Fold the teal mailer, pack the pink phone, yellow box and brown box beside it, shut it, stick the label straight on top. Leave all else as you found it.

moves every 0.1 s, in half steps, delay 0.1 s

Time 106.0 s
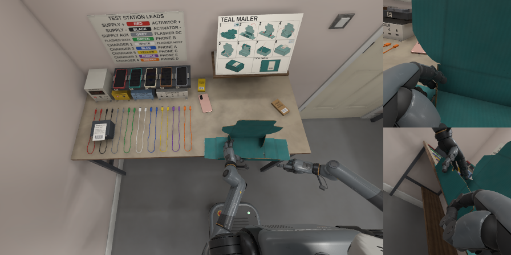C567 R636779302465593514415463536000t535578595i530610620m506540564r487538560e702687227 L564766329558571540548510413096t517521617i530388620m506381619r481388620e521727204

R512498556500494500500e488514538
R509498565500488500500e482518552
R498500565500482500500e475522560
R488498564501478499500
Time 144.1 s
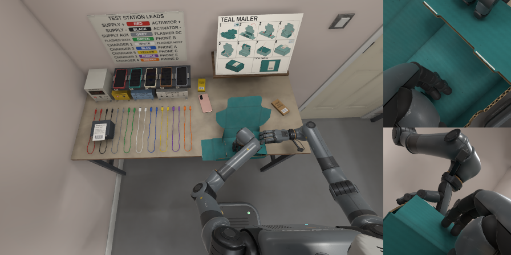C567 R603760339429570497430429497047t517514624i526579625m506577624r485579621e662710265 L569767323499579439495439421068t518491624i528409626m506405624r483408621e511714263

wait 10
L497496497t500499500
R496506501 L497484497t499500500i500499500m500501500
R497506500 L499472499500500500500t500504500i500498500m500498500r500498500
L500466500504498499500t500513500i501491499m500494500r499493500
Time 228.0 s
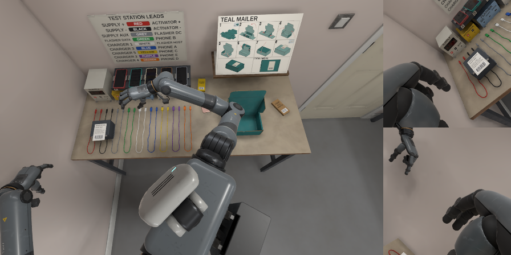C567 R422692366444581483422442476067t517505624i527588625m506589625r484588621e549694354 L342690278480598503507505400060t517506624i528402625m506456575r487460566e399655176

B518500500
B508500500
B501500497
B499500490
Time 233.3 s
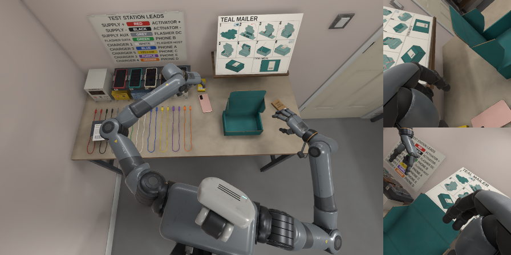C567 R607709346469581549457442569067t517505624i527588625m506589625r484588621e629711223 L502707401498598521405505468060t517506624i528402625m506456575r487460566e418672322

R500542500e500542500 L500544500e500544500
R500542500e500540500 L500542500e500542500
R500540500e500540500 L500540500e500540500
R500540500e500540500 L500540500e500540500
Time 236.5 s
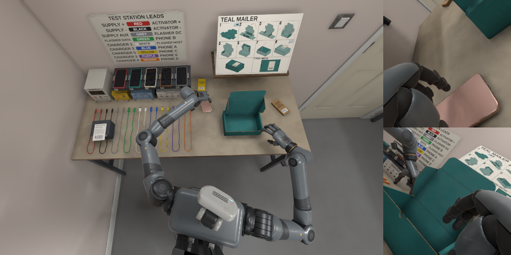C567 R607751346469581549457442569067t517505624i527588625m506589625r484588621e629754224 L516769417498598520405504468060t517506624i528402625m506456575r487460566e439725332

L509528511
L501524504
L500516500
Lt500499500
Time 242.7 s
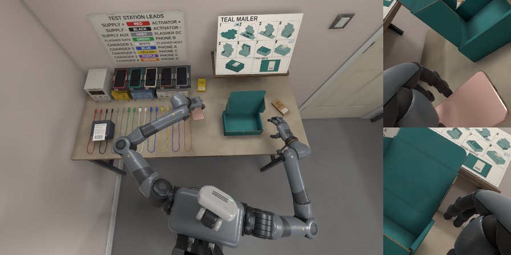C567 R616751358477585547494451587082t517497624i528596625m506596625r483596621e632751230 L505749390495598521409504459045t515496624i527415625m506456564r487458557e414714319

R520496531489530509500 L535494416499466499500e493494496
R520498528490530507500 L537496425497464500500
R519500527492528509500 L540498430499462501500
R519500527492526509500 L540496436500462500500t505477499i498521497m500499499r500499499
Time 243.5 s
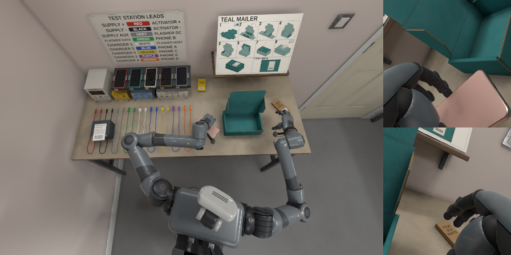C567 R625751370485590541537467587082t517497624i528596625m506596625r483596621e630754246 L521748360486598515444505417045t517497624i527415625m506455563r486457556e422716325

R523498531489532509500 L561498467499464501500
R523498534487532510500 L573500477500466500500t502476499e609494540
R523498534487532510500 L588500485500466500500e621464534
R524496532489532509500 L600500492500468500500e625436524
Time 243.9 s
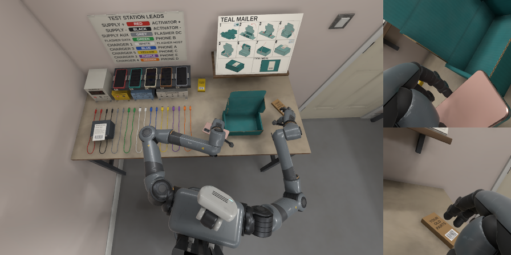C567 R630750377488593535559478578082t517497624i528596625m506596625r483596621e628752258 L535748354482598511468505405045t516497624i527415625m506455563r486457556e443718335

R524498529490530507500 L606498495500472500500e626424509
R521496529490530510500 L606496495500478500500e620426495
R520496531490530510500 L602496502501484499500e610438482
R522496532490530507500 L594496525500492497500e592458478
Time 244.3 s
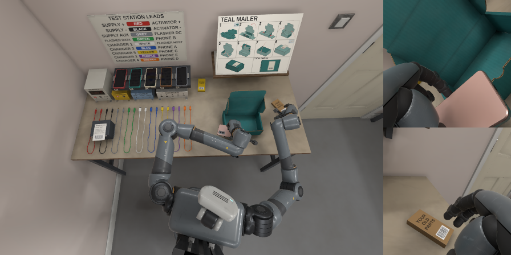C567 R635750384489595530577489563082t517497624i528596625m506596625r483596621e624748270 L558748353479598507487504401045t516497624i527415625m506455563r486457556e470703337

R520498531490528507500 L580498550e575480478
R520496531490526507500 L562498574
R519498527492524506500 L542506583
R511498517496514504500 L521534576
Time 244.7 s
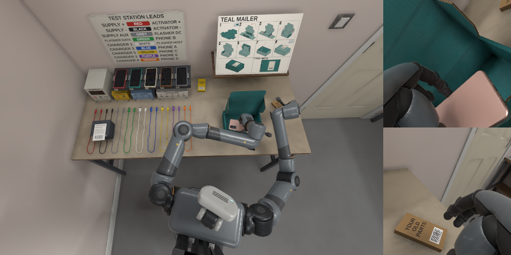C567 R639750390489596525588498547082t517497624i528596625m506596625r483596621e620742282 L574748364479598506490504401045t516497624i527415625m506455563r486457556e488698332

R503498506499506501500 L503566559
L498586537501502499500
R499498499 L497590520e504540501
L499576507
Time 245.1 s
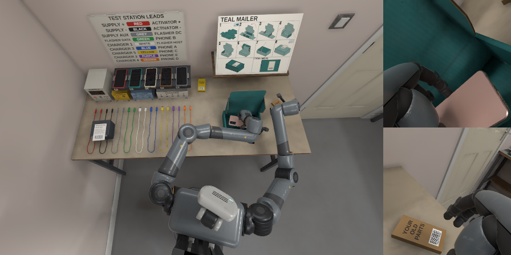C567 R640750392489596524590500543082t517497624i528596625m506596625r483596621e618739286 L575762375479598506490504401045t516497624i527415625m506455563r486457556e492705331

L499556501
L497536500
L497524500
L500510500
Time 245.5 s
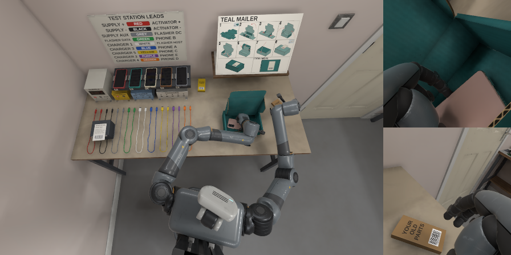C567 R640750392489596524590500543082t517497624i528596625m506596625r483596621e618740286 L575773376480598506489504401045t516497624i527415625m506455563r486457556e493711331

hold
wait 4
R499498499
L497498500
hold
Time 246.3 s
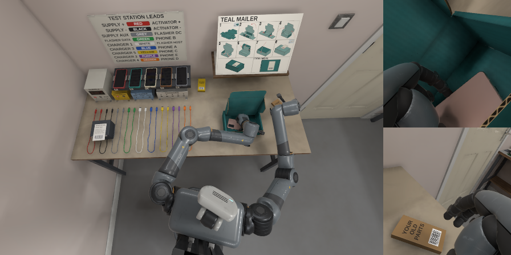C567 R640750392489597524590500543082t517497624i528596625m506596625r483596621e618740286 L575774376480598506489504401045t516497624i527415625m506455563r486457556e493712331

hold
hold
L501500499t501488500i499510499
Lt501500500i500501500
Lt500501500i500499500
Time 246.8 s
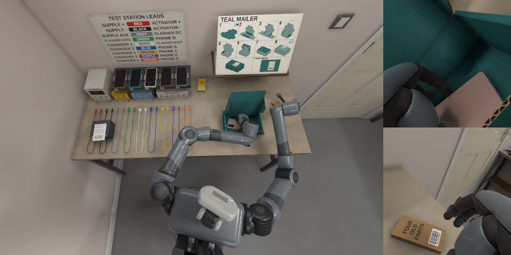C567 R640750392489596524590500543082t517497624i528596625m506596625r483596621e618740286 L575774376480598506489504401045t515497624i527415625m506455563r486457556e493712331

Lt500502500i500499500
Lt500502500i500498500
Lt500502500i500498500
Lt501508500i501490500m500501504r500501504
Li501489500m500502507r500503506
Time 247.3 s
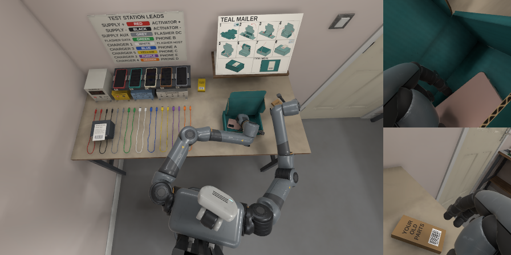C567 R640750392489596524590500543082t517497624i528596625m506596625r483596621e618740286 L575774376480598506489504401051t515501623i527411625m506455563r486457556e493712331

Lt501504500i501492500m500502507r500503507
Lm500500506r500501506
Lm500499505r500500504
Lr500500503
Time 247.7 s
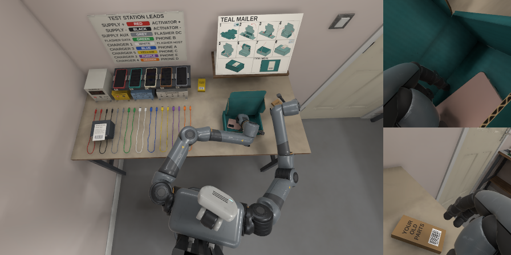C567 R640750392489596524590500543082t517497624i528596625m506596625r483596621e618740286 L575774376480598506489504401061t516506624i528401625m506457572r487460564e493712331

hold
Lm500500501r500500501
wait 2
L500470500t501494500i500505500
L500440500t501489500i499511500
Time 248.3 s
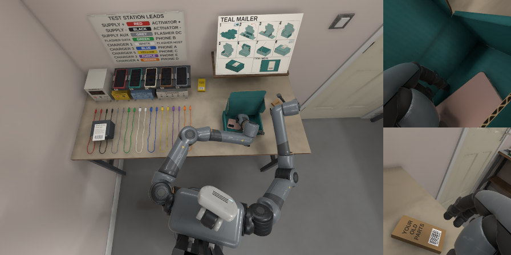C567 R640750392489596524590500543082t517497624i528596625m506596625r483596621e618740286 L575774376480598506489504401061t516506624i528401625m506456575r487460566e493712331

L499414499t500489500i499511500e493452501
L500400492t500489500i499510500
L500402472t500488500i499511500
L494420452t500488500i499511500
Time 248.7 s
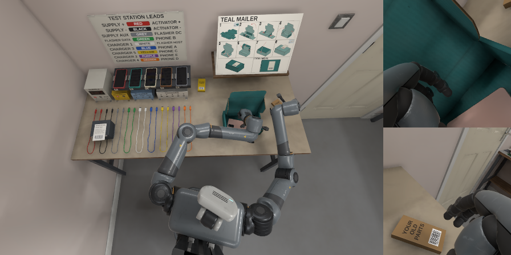C567 R640749392489596524590500543082t517497624i528596625m506596625r483596621e618739286 L575755374480598507489505401040t517492624i527415625m506456575r487460567e491703332

L471456444t500490500i499511500
L441490445t500493500i499512500
L413506463t500493500i499512500e417494522
L398506481500502503500t500492500i500507500e404490518
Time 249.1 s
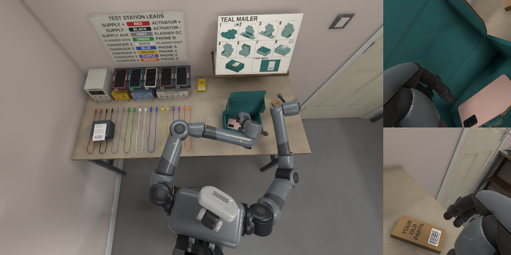C567 R640750391489596524590500543082t517497624i528596625m506596625r483596621e618740286 L567747363481598507489505401021t517480624i526430625m506456575r487460567e483698334

R497498500 L391506494503506508500t500497499i500506498e400490511
L390504498506512511500t501484496i498518494m500500498r500500498e395492504
L394502502507516513500t500497500i500501500m500500501r500500501e398490495
R500500500 L398502507509516514500t500493499i499504499m500500499r500500499e402490488
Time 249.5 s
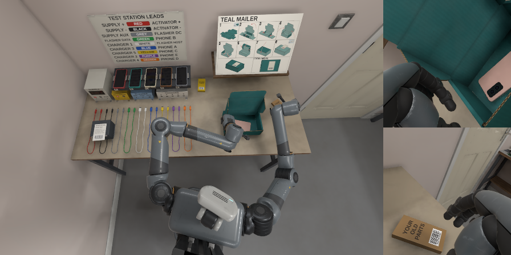C567 R640749392489596524590500543082t517497624i528596625m506596625r483596621e618740286 L544747362476596513482508402002t517469622i524445622m506456574r487460566e462696336

L407502515509516514500t501485495i499511495m500500497r500499498e414492482
L418502526507514513500t500503501i501494502m500500501r500500501e422494480
L427502549507514513500i501490503m500500502e430494477
L433502571507512513500m500500502r500500502
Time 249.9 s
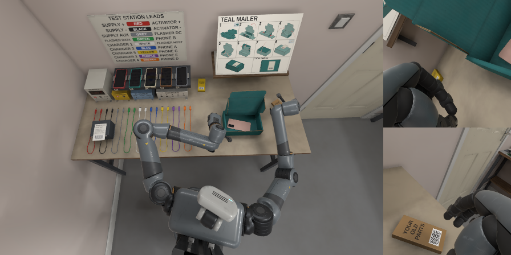C567 R640749392489596524590500543082t517497624i528596625m506596625r483596621e618739286 L524747366470593522470512406000t517464622i524443623m506456574r487460566e442694333

L440500587507512510500
L447500594507512510500
L457500598507514510500
L468502601509514511500e491504497
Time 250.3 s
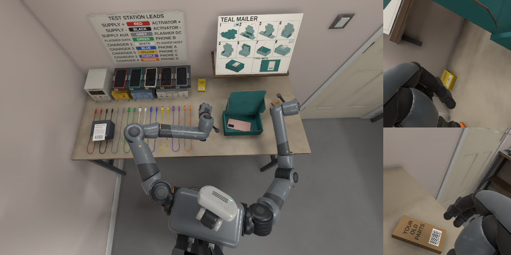C567 R640749392489596524590500543082t517497624i528596625m506596625r483596621e618740286 L512747386465589530460514410009t517472624i525436625m506456575r487460567e431695328

L483504601511516511500e504506504
L495508599513520513500e517512511
L505520598513522515500e530520518
L512530596514524517500e536528521
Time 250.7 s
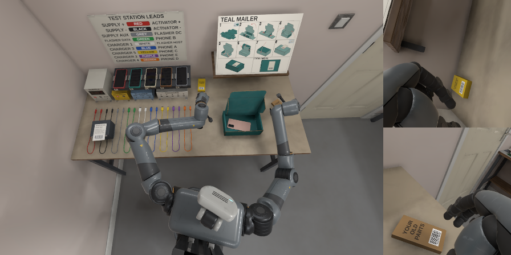C567 R640749392489596524590500543082t517497624i528596625m506596625r483596621e618740286 L508748408461582541447516417009t517472624i525436625m506456575r487460567e432696329

L522536595516526518500e547532524
L528536586514524517500e551532522
L520524554510516510500
hold
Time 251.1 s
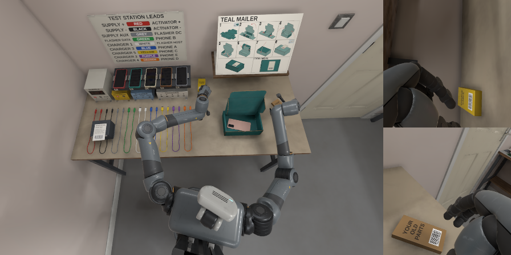C567 R640750392489597524590500543082t517497624i528596625m506596625r483596621e618740286 L512756427458573554432515428009t517472624i525436625m506456575r487460567e442702334

L503498500
hold
L503504506
L505522541
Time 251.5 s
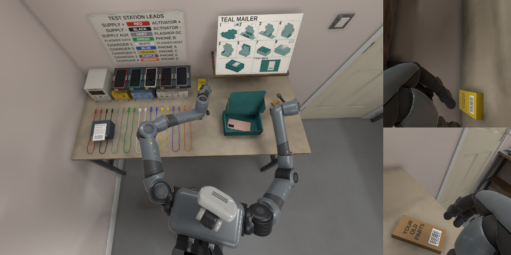C567 R640749392489596524590500543082t517497624i528596625m506596625r483596621e618740286 L513756428459572556431516429009t517472624i525436625m506456575r487460567e443704335

L508538575
L508546586500498500500
L506544579
L502538558
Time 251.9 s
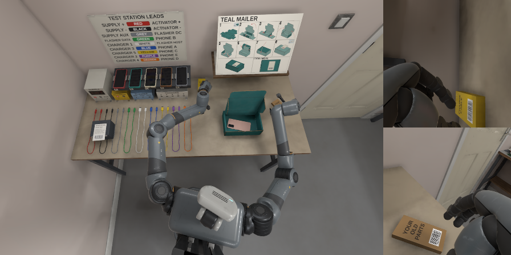C567 R640750392489597524590500543082t517497624i528596625m506596625r483596621e618740286 L514764444459572555432515429009t517472624i525436625m506456575r487460567e453710337

L500532540
L499530521
L500524508e516516498
L500514494e497500500
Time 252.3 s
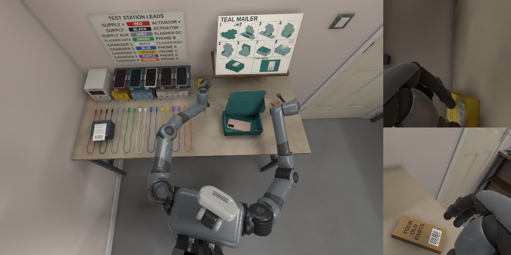C567 R640749392489596524590500543082t517497624i528596625m506596625r483596621e618740286 L514771451459572555432516429009t517472624i525436625m506456575r487460567e464718337

L504510479501500499500
L505510463t501500500
L505510452
L508510438
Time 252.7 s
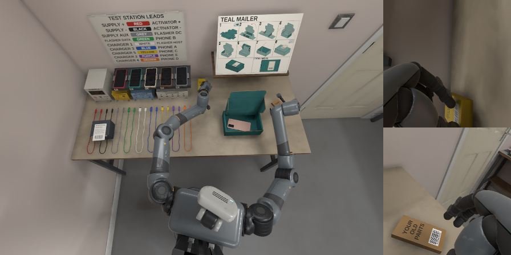C567 R640749392489596524590500543082t517497624i528596625m506596625r483596621e618739286 L515771446459571557432517429009t516471623i525435625m506456575r487460567e461717337

L509510428
L509510422e458478495
L509500425e465480496
L511498424e470482496
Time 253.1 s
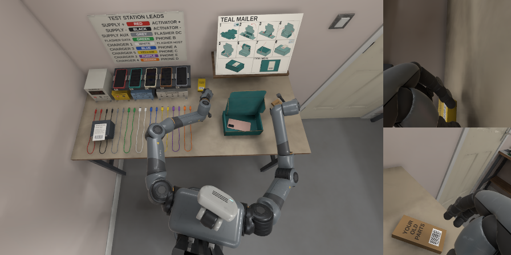C567 R640749392489597524590500543082t517497624i528596625m506596625r483596621e618739286 L517772431459572557432517429009t517471623i525436625m506456575r487460567e450714337

L509500425e473490496
L508498438
L505500446
L504500462
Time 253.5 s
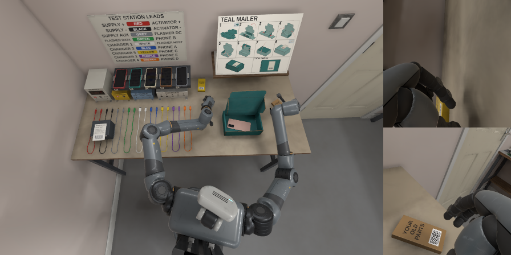C567 R640749392489596524590500543082t517497624i528596625m506596625r483596621e618739286 L519772416460572557431517429009t517471623i525436625m506456575r487460567e444712335

L503496475
L503484486
L501472496
L500478500
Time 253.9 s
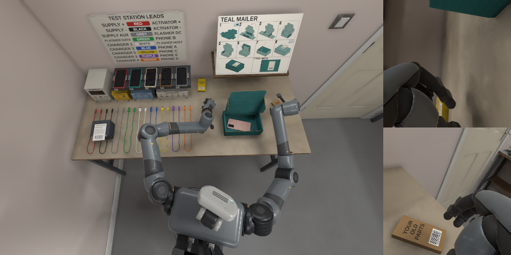C567 R640749392489597524590500543082t517497624i528596625m506596625r483596621e618739286 L519770411459572556432517429009t517471623i525436625m506456575r487460567e442711335

hold
hold
hold
L495494540
L489490579500498500500e527498507
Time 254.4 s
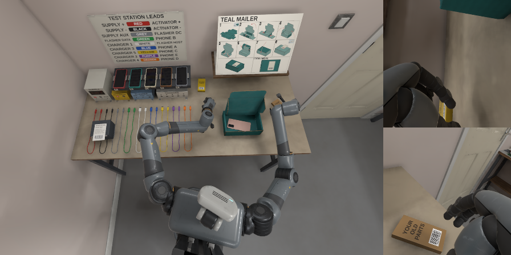C567 R640749392489597524590500543082t517497624i528596625m506596625r483596621e618739286 L519768412459572556432517429009t517471623i525436625m506456575r487460567e442710335

L485492595e533500510
L487496596e538510510
L488498595e547514509
L490502593
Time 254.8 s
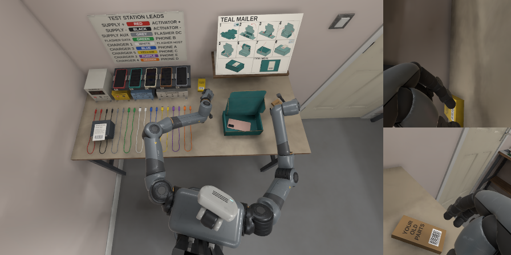C567 R640749392489596524590500543082t517497624i528596625m506596625r483596621e618739286 L517767430458572555433516428009t517471623i525436625m506456575r487460567e449711336

L490506588
L492514576
L495520554
L499524530
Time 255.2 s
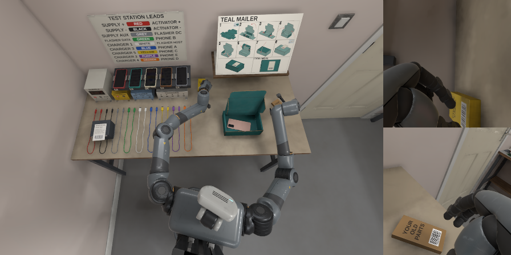C567 R640749392489596524590500543082t517497624i528596625m506596625r483596621e618740286 L514768449458572555433516428009t517471623i525436625m506456575r487460567e462716338

L499522513
L500520503
hold
L499520501
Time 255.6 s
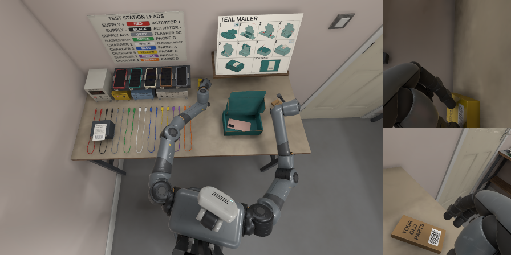C567 R640749391489596524590499543082t517497624i528596625m506596625r483596621e618739286 L514771453458572556433517428008t516471623i525436625m506456575r487460567e469721337

hold
Li500499501
L499518501497500503500t502501501
L500514503489500511500
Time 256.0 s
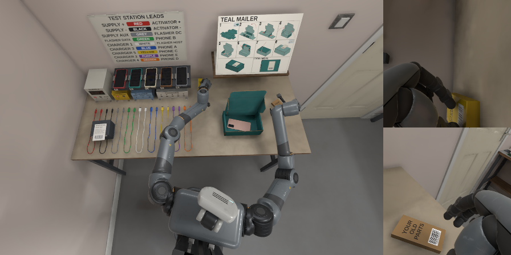C567 R640749391489596524590499543082t517497624i528596625m506596625r483596621e618740286 L514771453459571556432517428008t516471623i525436625m506456575r487460567e469721337

L501510504482500521500t502501500
L501508501485500519500
L500510494489500511500t500500499
L500512483494500506500t499500500i500498500
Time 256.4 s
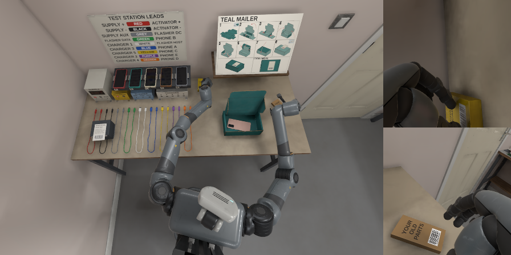C567 R640749391489596524590500543082t517497624i528596625m506596625r483596621e618740286 L515770453451571550431504428009t518472624i525436625m506456575r487460567e477721336

L501512470
L504514459e445470510
L507514450i500502500
L506514439
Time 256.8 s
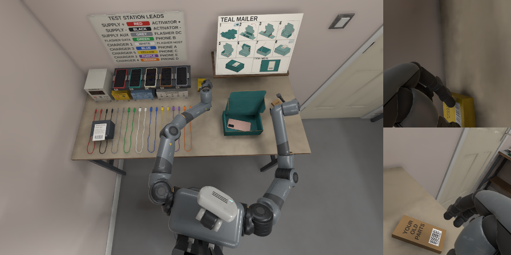C567 R639749392489596524590500543082t517497624i528596625m506596625r483596621e618740286 L515770447450570550431503428011t517472624i525433625m506456575r487460567e470716337

L509514431i500503500
L509514428i500503499
L508504429
L509500428e465476496
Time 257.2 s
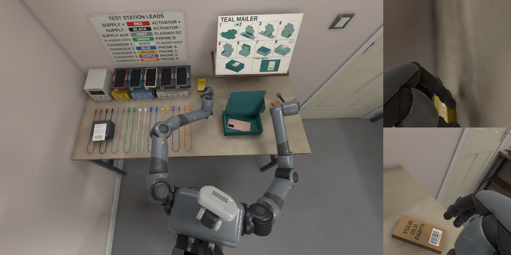C567 R640750392489597524590500543082t517497624i528596625m506596625r483596621e618740286 L517772433450571550431502428009t517472624i525436625m506456575r487460567e458711338

L509498431i500499500
L508500438
L507502445
L504502456
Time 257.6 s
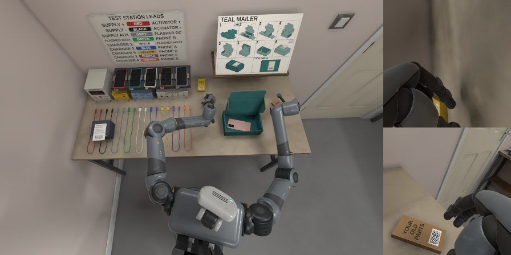C567 R640749392489596524590500543082t517497624i528596625m506596625r483596621e618740286 L519772419450571550431502428009t517472624i525436625m506456575r487460567e452708337

L503500466
L501500479
hold
hold
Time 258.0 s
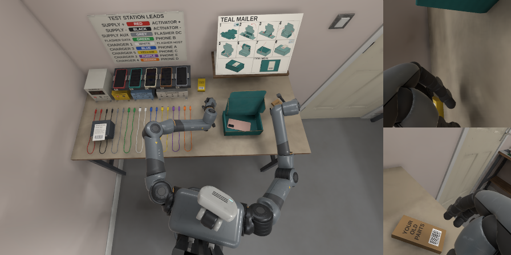C567 R640749392489596524590500543082t517497624i528596625m506596625r483596621e618740286 L519772412450571549431501428010t517472624i525436625m506456575r487460567e449707336

hold
L496492513503510500500t500506500i500494500
L492484526507520499500t500511500i501489500
L486482531508522497500t500516500i501484500e473488493
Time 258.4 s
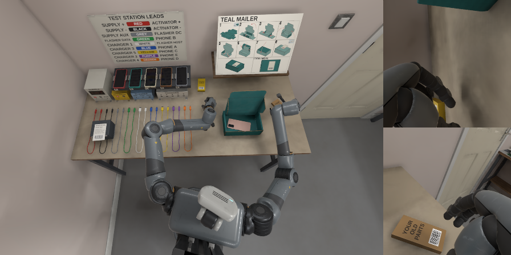C567 R640750392489596524590500543082t517497624i528596625m506596625r483596621e618740286 L519771415452570553427502431014t517475624i525433625m506456575r487460567e448707336

L488484530507522499500t500517500i502483500e476488493
L489484531508520500500t500518500i502482500
L490488533507518499500t500517500i501484500
L492490534504514499500
